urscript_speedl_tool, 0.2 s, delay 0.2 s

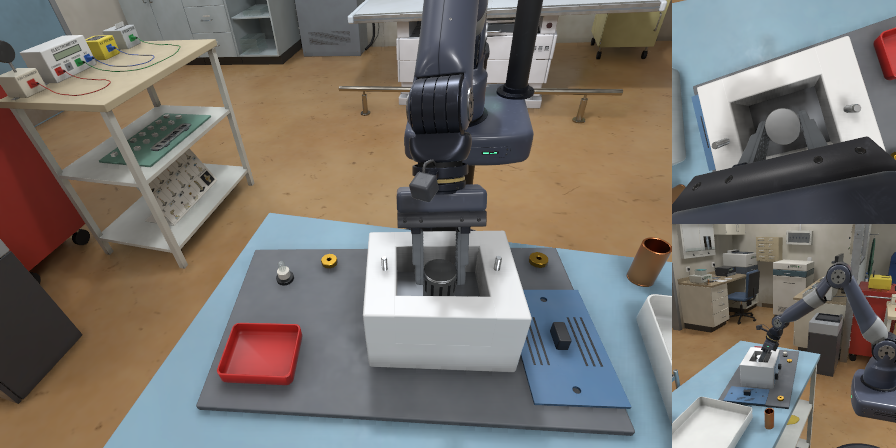R 94 425 388, -4 90 -43, -99 1 12, 43. Base. Camera 1345, -7 63 77, 99 12 0

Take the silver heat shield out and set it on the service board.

speedl(in_tool([0.053, 0.000, -0.111, 0.00, 0.00, 0.00]), a=5)
rq_move(170)
set_base([0.000, 0.000, 0.00])
